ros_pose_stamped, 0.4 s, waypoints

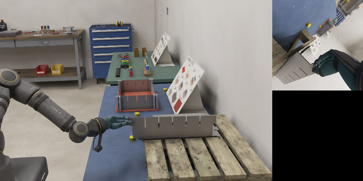R 489 304 959, 100 -1 0, 1 100 -3, 0, tips 12 35 104, 19 45 105, 6 45 105. Base. Camera 490 -741 1444, 3 95 -32, 100 -4 -3
pose: {position: {x: 0.4891, y: 0.3043, z: 0.9589}, orientation: {x: -0.007, y: 0.707, z: -0.013, w: 0.707}}
gripper: {position: 0.0000}
thumb: {thumb_x: 0.0125, thumb_y: 0.0345, thumb_z: 0.1039}
index: {index_x: 0.0195, index_y: 0.0451, index_z: 0.1048}
middle: {middle_x: 0.0056, middle_y: 0.0451, middle_z: 0.1051}
base: {forward: 0.0000, left: 0.0000, turn_left: 0.000}

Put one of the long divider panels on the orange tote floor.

pose: {position: {x: 0.4893, y: 0.3022, z: 0.9586}, orientation: {x: 0.002, y: 0.706, z: -0.004, w: 0.708}}
thumb: {thumb_x: 0.0135, thumb_y: 0.0380, thumb_z: 0.1029}
index: {index_x: 0.0195, index_y: 0.0436, index_z: 0.1048}
middle: {middle_x: 0.0051, middle_y: 0.0426, middle_z: 0.1041}
base: {forward: 0.0000, left: -0.0001, turn_left: 0.000}
